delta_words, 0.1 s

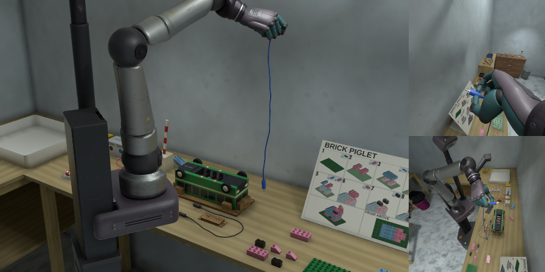R 225 271 1501, 51 76 41, 80 -24 -54, 2, tips 19 34 106, 19 57 108, 7 45 62, -10 43 56, -23 42 51. Base. Camera 943, 0 37 93, 100 0 0

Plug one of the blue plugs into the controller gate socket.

R right 1 close 2t501510495i502491495m500500500r500500500l501500499 B499501500
